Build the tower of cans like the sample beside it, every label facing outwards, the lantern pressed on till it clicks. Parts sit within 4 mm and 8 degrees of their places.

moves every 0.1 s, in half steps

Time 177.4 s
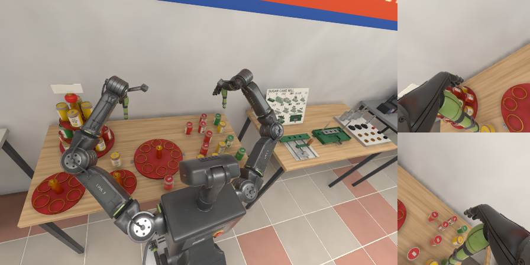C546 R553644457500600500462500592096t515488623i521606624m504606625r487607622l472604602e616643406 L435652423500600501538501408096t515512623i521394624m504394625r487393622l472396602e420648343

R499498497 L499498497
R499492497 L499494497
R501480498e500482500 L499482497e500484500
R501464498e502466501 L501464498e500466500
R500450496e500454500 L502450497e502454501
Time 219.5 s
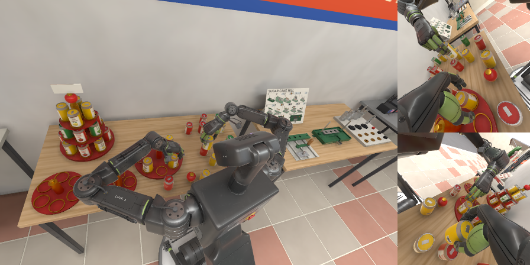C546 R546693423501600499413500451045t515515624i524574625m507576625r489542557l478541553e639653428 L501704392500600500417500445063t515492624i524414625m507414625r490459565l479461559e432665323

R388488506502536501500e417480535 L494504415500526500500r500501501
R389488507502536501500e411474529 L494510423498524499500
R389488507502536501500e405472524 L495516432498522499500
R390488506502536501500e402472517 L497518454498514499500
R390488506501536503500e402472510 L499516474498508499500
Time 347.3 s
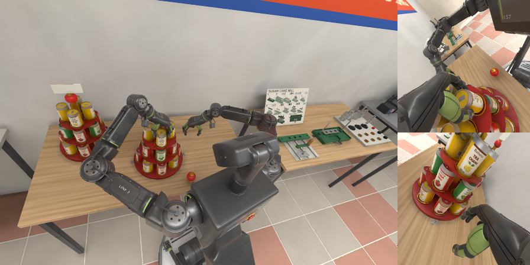C546 R525706444500600500400500499064t515507624i524586626m506586625r490541566l478539559e623656434 L484670405500600500405500469045t515486625i524427625m507425625r490458558l478458552e437651336

R501498482502496501500 Lt500494499i499503500m500503499r500499500
R502498462502492501500 L499500497t500498500i500501500m500501500r500499500
R503498439500488500500 Lt500501500i500499500m500499500r500501500
R504500421500486500500e508494498 L501496498t500503500i500497500m500496500r500501500
R505502412500484500500e505492499 L501474498t500505500i500495500m500495500
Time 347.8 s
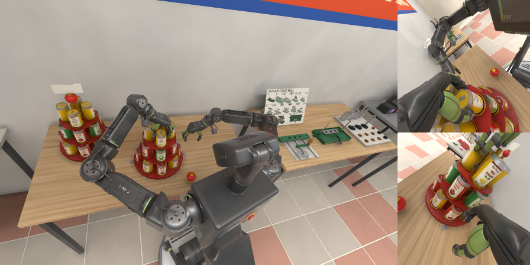C546 R525706432500600500400500491064t515507624i524586626m506586625r490541566l478539559e625655433 L483670405500600500405500469048t515488625i524426625m507424625r490459558l478458552e437651336

R506502411500482500500 L499452495502498501500t500509500i500487500m500490500r500500503l500501501
R506504411498482499500 L494442483502490501500t500505500i500490500r500500504l501503503
R506506411498482499500 L487444462500480500500t500501500r500501503l500501503
R504510410500482500500 L476460433500470500500r500500502l500501502
R504512410500482500500 L466478406500464500500r500500502l500500502
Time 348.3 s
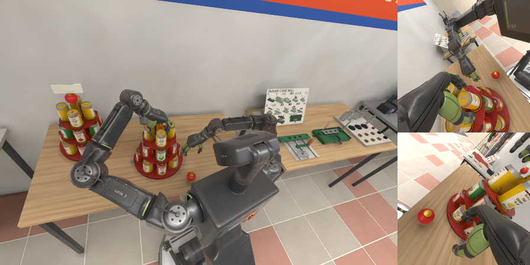C546 R527708406500600500404500473064t515507624i524586626m506586625r490541566l478539559e624656434 L480657395499600500412499453064t515493625i524415625m507414625r490459562l478460555e434645329

R504512410500482500500e473502507 L462492395501462498500r500500502
R505514412500482500500e467502509 L463498393499462497500r500500502
R505518420500484500500 L465504394498462499500r500500502l501500502
R506520430498486499500 L464508396497462501500r500500502
R505520452498488499500 L465512397498462499500r500500502
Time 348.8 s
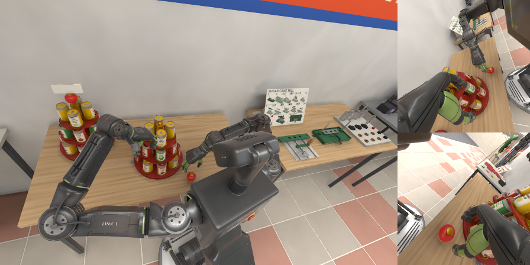C546 R528712387500600500408500460064t515507624i524586626m506586625r490541566l478539559e616658435 L470658369500600501431500427063t515493625i524415625m507414625r490459565l479461558e429649294

R503520471500492500500 L467516402498464499500l500500502
R502516485 L475518423499470502500
R502510492 L485522450499478502500
R503504499 L493518475500488500500
L497514489
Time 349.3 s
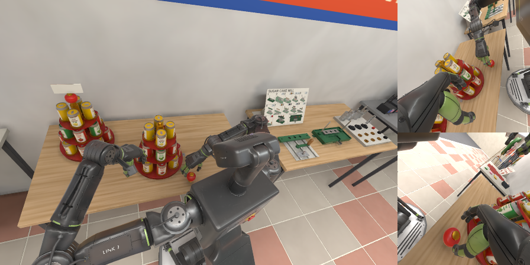C546 R528716382500600500410500457064t515507624i524586626m506586625r490541566l478539559e613661436 L464664351500600501451501413063t515493625i524415625m507414625r490459566l479461560e435653269

hold
R502500501
L503498499
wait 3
R504498500 L503498502
hold
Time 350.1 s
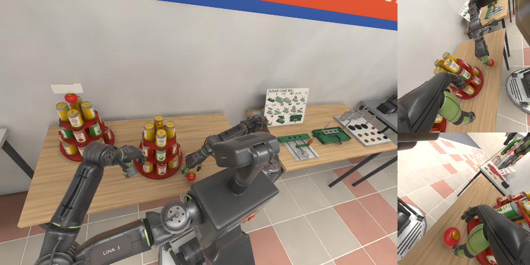C546 R528716383500600500410500457064t515507624i524586626m506586625r490541566l478539559e613661436 L464665351500600500451500413063t515493625i524415625m507414625r490459566l479461560e436653268

R503498502
hold
hold
hold
R504518498t500506500i500496500m500495500
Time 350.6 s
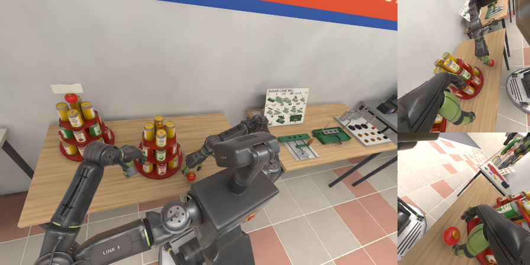C546 R528717383500600500410500457063t515507624i524586626m506586625r490541566l478539559e613661436 L464665351500600500451500413063t515493625i524415625m507414625r490459566l479461560e436653268

R506536497
R505546499i500496500m500495500
R504544500t500504500i500495500m500495500
R504532500t500504500i500495500m500495500
R502516501t500504500i500495500m500495500
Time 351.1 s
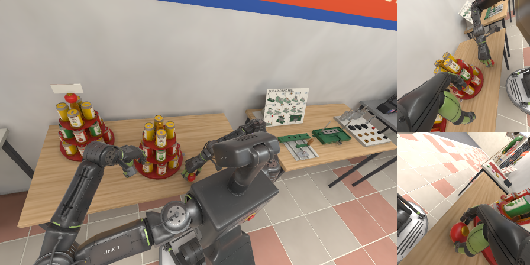C546 R529727383500600500410500457048t515515624i524578626m506577625r490541566l478539559e614667435 L464665351500600500451500413063t515493625i524415625m507414625r490459566l479461560e436653268

R502506501t500504500i500495500m500495500
Rt500499500i500494500m500499500
Ri500494500
Rt500505499i500498499m500497499
Rt501519498i499494499m500492498r500500498l501500498
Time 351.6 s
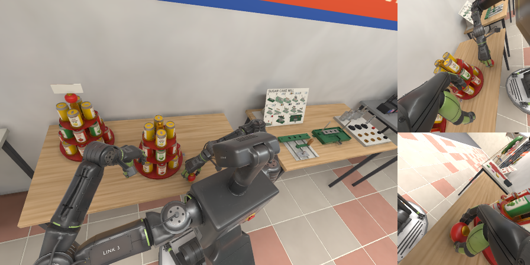C546 R529727383500600500410500457045t515515624i524574625m506575625r490541566l478539559e614668435 L464665351500600500451500413063t515493625i524415625m507414625r490459566l479461560e436653268

Rt502529494i498490497m500487496r500500497
Rt503530493i498487497m500486496l501500497
Rt503530493i498485497m499484496r500500497
Rr500500497l500500498
Rl500500498
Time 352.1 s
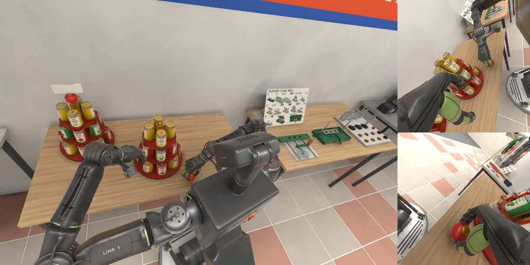C546 R529727383500600500410500457042t515517624i523574625m506574625r490540561l479540556e614668435 L464665351500600500451500413063t515493625i524415625m507414625r490459566l479461560e436653268

Rm500485495r500500497l500500498
hold
Rt503530492r500501497l500501498
hold
hold
Rr500501498l500501498
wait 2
R500496500t502529492r499501499
R499478502
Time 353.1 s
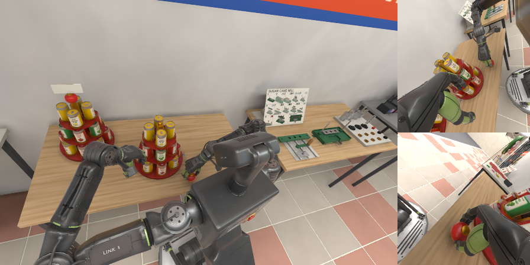C546 R529727383500600500410500457042t515517624i523574625m506574625r490542556l478541551e614668435 L464665351500600500451500413063t515493625i524415625m507414625r490459566l479461560e436653268

R493452505
R480424514e483444506
R467408520 Le502498501
R463400525
R460400525
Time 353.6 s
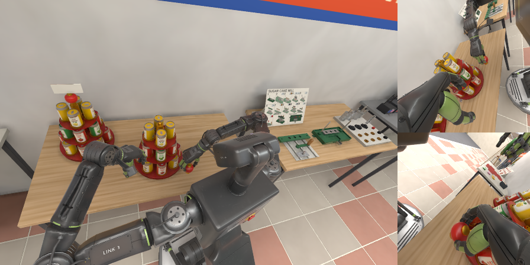C546 R524711386500600500410500457042t515517624i523574625m506574625r490543556l478541551e610654436 L464665351500600500451500413063t515493625i524415625m507414625r490459566l479461560e436653268

R462404526
R462402526499500502500
R462402526
R462402526
R462404526e467456493
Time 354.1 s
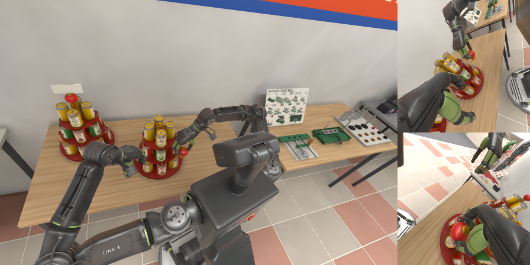C546 R511682394500600500410500457042t515517624i523574625m506574625r490543556l478541551e602643435 L464665351500600500451500413063t515493625i524415625m507414625r490459566l479461560e436653268

R462402526e462454490
R462404526e459458488
R461406528e453460485
R456408532499498502500e448462481
R449414535e441462477
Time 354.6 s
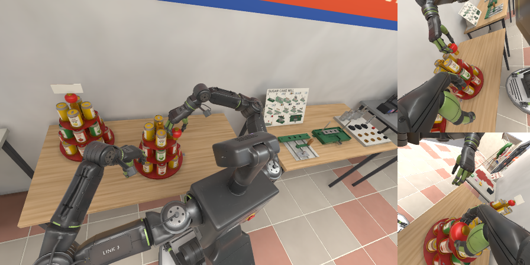C546 R501660401500600500410500457042t515517624i523574625m506574625r490543556l478541551e590632432 L464665351500600500451500413063t515493625i524415625m507414625r490459566l479461560e436653268

R439432541
R431448548
R432468549
R440482544
R460498530502502501500
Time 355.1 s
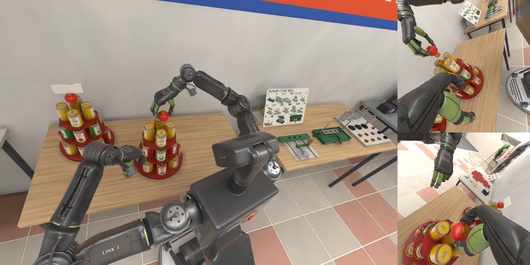C546 R481645414500600499410500456042t515517624i523574625m506574625r490543556l478541551e571627424 L463665351500600500451500413063t515493625i524415625m507414625r490459566l479461560e436653268

R481508517
R496508507
R501504503
hold
hold
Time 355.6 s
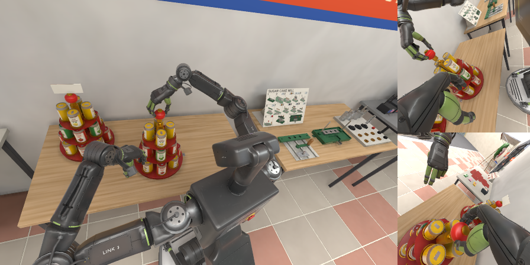C546 R478647416500600500410500457042t515517624i523574625m506574625r490543556l478541551e568628423 L464665351500600500451500413063t515493625i524415625m507414625r490459566l479461560e436653268

hold
R504502500
R503504502
R505508503t501529492i499486497r500501500
R503510502
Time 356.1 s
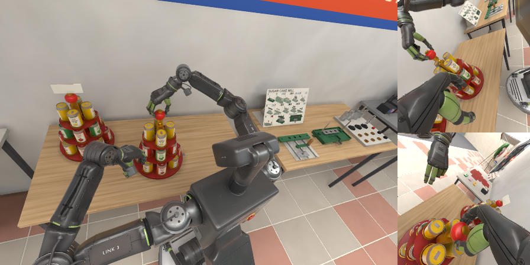C546 R478648416500600500410500457042t515517624i523574625m506574625r490543556l478541551e568629424 L464665351500600500451500413063t515493625i524415625m507414625r490459566l479461560e436653268

R502512501
R503514499
R504516498e505502503
R504518500
R503524502
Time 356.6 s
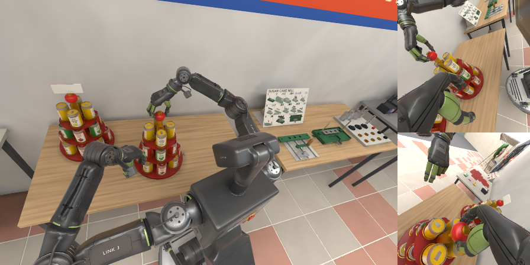C546 R478651416499600500410499457042t513517624i524574625m506575625r490543556l478541551e569629424 L464665351500600500451500413063t515493625i524415625m507414625r490459566l479461560e436653268

R502528501
R503532502t504529493i498485497
R502534504
hold
hold
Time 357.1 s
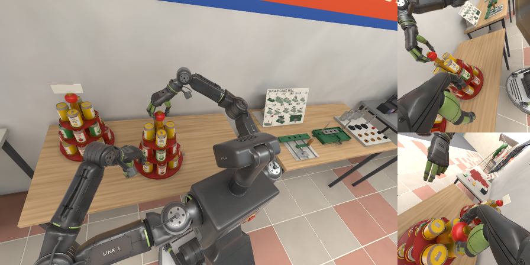C546 R478651416498600500410499457042t512517624i524573625m506575625r490543556l478541551e570630425 L464665351500600501451501413063t515493625i524415625m507414625r490459566l479461560e436653268

R502514504
R503494502
R503482499
R503476495
R505480491
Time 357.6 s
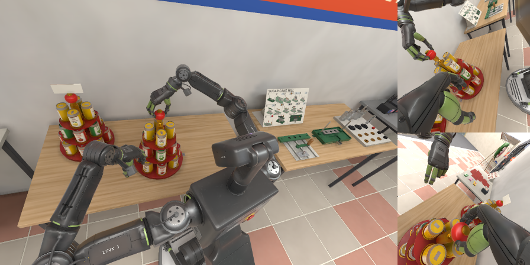C546 R478648416500600500410500457042t514517624i524573626m506575625r490543556l478541551e568628423 L463665351500600500451500413063t515493625i524415625m507414625r490459566l479461560e436653268

hold
hold
R503498499
hold
hold
hold
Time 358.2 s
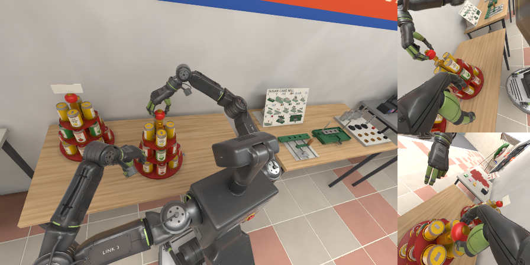C546 R478647415500600500410500457042t514517624i524573626m506575625r490543556l478541551e568628423 L464665351500600500451500413063t515493625i524415625m507414625r490459566l479461560e436653268

hold
R503496499
R503498499
R504502500t502529493
R506506501
R506508501
R504512500
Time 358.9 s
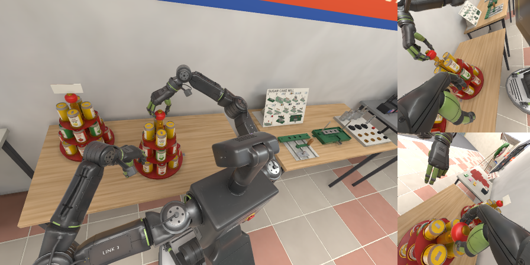C546 R479649416500600500410500457042t513517624i524573626m506575625r490543556l478541551e569629424 L464665351500600500451500413063t515493625i524415625m507414625r490459566l479461560e436653268

R504514500
R504514500
R503514499
R503514499
R503512499
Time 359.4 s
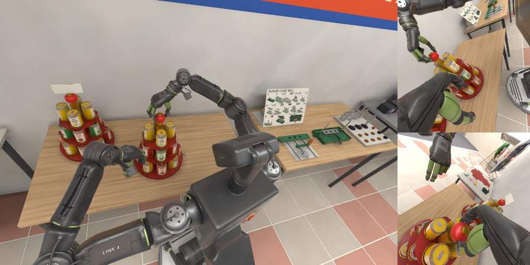C546 R479653416500600500410500457042t513517624i524573626m506575625r490543556l478541551e570631425 L464665351500600500451500413063t515493625i524415625m507414625r490459566l479461560e436653268

R503510499
R503506499
R503506499
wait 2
R502508501
R503514499e503500502
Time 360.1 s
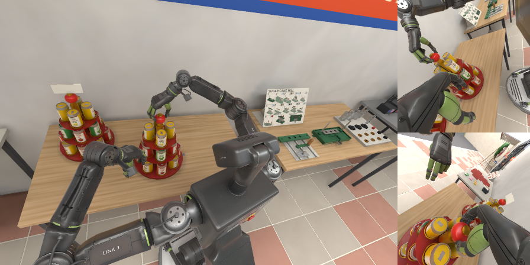C546 R479654416500600500410500457042t513517624i524573626m506575625r490543556l478541551e570632426 L464665351500600500451500413063t515493625i524415625m507414625r490459566l479461560e436653268

R503520499
R502528501
R502532501
R501536503t505530493
hold
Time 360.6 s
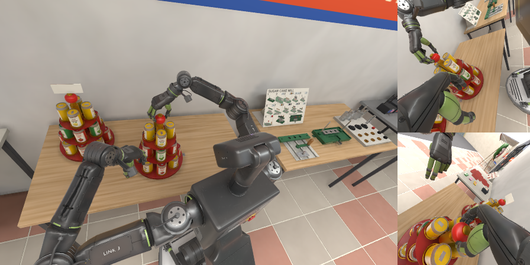C546 R479655415498600500410499457042t512517624i524573625m506575625r490543556l478541551e571632426 L464665351500600501451501413063t515493625i524415625m507414625r490459566l479461560e436653268

hold
R501548503
R501558503
R501558505
R499502506500500500500
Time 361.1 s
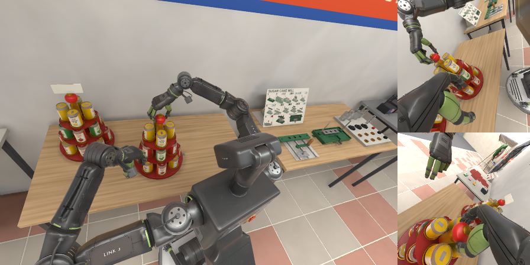C546 R479655415498600501410498457042t511516623i523573625m506575624r490543556l478541551e571632426 L464665350500600501451501413063t515493625i524415625m507414625r490459566l479461560e436653268

hold
hold
hold
hold
hold
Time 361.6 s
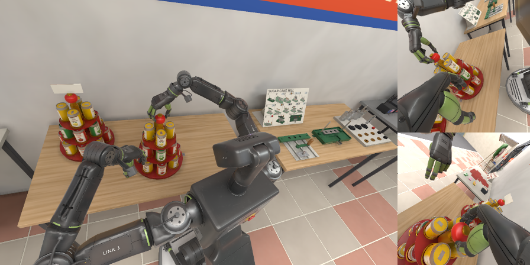C546 R479655416498600501410498457042t513517624i524573626m506574625r490543556l478541551e571632426 L464665351500600500451500413063t515493625i524415625m507414625r490459566l479461560e436653268

R502504501498500499500t503530493
R503500499498498496500
R503496499
R503492499
R503490499500500500500
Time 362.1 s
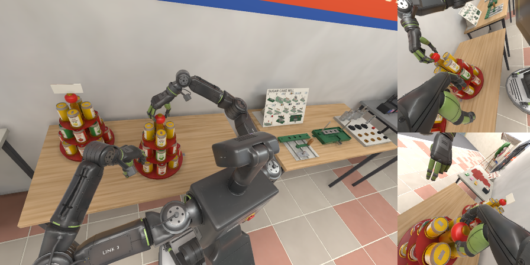C546 R479654416500600500410500457042t513517624i524573626m506575625r490543556l478541551e570632426 L463665351500600500451500413063t515493625i524415625m507414625r490459566l479461560e436653268

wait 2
Rt502529493
Rt501522496i499489498m500488497
Rt500508499i500496499m500496499
Rt500499500i500501500m500501500
Rt500497500i500504500m500503500
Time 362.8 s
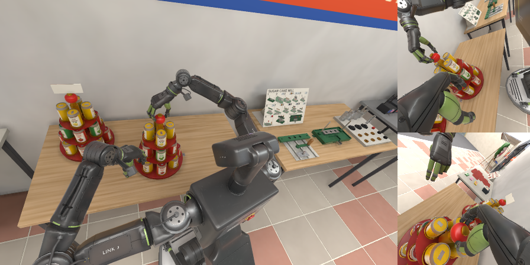C546 R479653416500600500410500457044t513516624i524574626m506575626r490543556l478541551e570631425 L464665351500600500451500413063t515493625i524415625m507414625r490459566l479461560e436653268

Rt500495500i500506500m500506500
Rt501489500i500513500m500511500r500498503l500500503
Rt502492500i500510500m500509500r500499503l500499503
Rt502496500r500498507l501498506
Rr500499504l501499504
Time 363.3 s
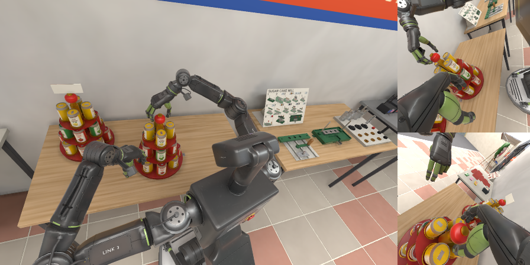C546 R479653416500600500410500457064t515507624i524586626m506586626r490541561l478540555e570631425 L464665351500600500451500413063t515493625i524415625m507414625r490459566l479461560e436653268

Rl500500503
Rr500500502l500500502
Rr500500502
R504494500r500500502
R505476499r500500502l501500501
R508456498
R519446495
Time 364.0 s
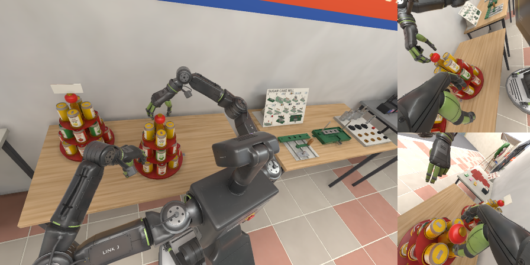C546 R479650416500600500410500457064t515507624i524586626m506586626r490541565l478540559e569629424 L464665351500600500451500413063t515493625i524415625m507414625r490459566l479461560e436653268

R537448492r500499501l500499501e524470498
R567468488
R591490483
R600510479
R600522479
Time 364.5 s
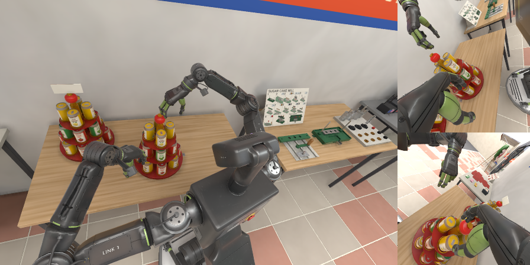C546 R494643413500600501410500457064t515507624i524586626m506586626r490540566l478539560e586627429 L464665351500600500451501413063t515493625i524415625m507414625r490459566l479461560e436653268

R598530478e594522522
R598532478e593522515
R598532478e593524508
R597532480e593528503
R599532481e593528496
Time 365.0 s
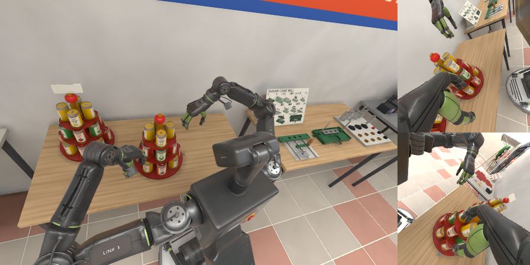C546 R523652407500600500410500457064t515507624i524586626m506586626r490540566l478539560e612634433 L464665351500600500451501413063t515493625i524415625m507414625r490459566l479461560e436653268

R597532480
R595532479
R590532481
R568530486
R544528491
